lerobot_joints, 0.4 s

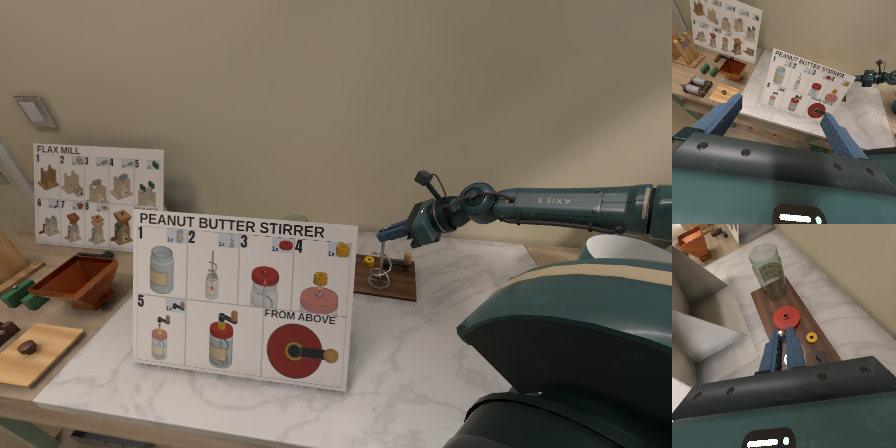R joints 67 103 -87 110 -49 24 -52, 433 -448 160, 72 36 -60, 44 -90 -1, 8. L joints 67 75 -4 138 -70 82 30, 314 206 458, 65 -55 -52, -64 -77 2, 110. Torso joints 442. Base. Head -37 35. Camera 99 -54 538, 65 -50 -57, -61 -79 0
{"right_j1.pos": 67.2, "right_j2.pos": 103.3, "right_j3.pos": -87.4, "right_j4.pos": 109.5, "right_j5.pos": -49.0, "right_j6.pos": 24.0, "right_j7.pos": -51.7, "right_grip.pos": 7, "left_j1.pos": 67.0, "left_j2.pos": 75.2, "left_j3.pos": -3.8, "left_j4.pos": 138.3, "left_j5.pos": -69.8, "left_j6.pos": 82.1, "left_j7.pos": 30.5, "left_grip.pos": 100, "t1.pos": 442.0, "forward.pos": 0.0, "left.pos": 0.0, "turn_left.pos": 0.0, "pan.pos": -37.4, "tilt.pos": 34.6}

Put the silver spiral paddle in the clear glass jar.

{"right_j1.pos": 66.4, "right_j2.pos": 104.5, "right_j3.pos": -83.6, "right_j4.pos": 110.7, "right_j5.pos": -51.5, "right_j6.pos": 25.8, "right_j7.pos": -47.7, "right_grip.pos": 0, "left_j1.pos": 66.6, "left_j2.pos": 75.4, "left_j3.pos": -3.4, "left_j4.pos": 138.3, "left_j5.pos": -69.6, "left_j6.pos": 82.0, "left_j7.pos": 30.4, "left_grip.pos": 100, "t1.pos": 442.0, "forward.pos": 0.0, "left.pos": -0.1, "turn_left.pos": 0.0, "pan.pos": -37.4, "tilt.pos": 34.6}
